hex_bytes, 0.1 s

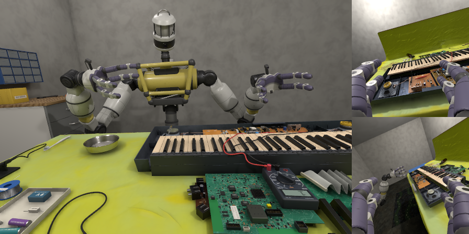R -266 9 915, 97 7 -23, -24 39 -89, 202, tips 29 -117 235, 29 116 235, -29 116 235, -29 -116 235. L 543 100 859, -6 9 -99, -96 25 8, 185, tips 29 105 235, 29 -105 235, -29 -105 235, -29 105 235. Camera 1047, -1 24 97, 100 6 0

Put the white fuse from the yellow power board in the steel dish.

80080080180080080000080080080080080080080080080080080080082086C8828077B48FA2788007EA7FF8008397FF8008397FF8007C77FF
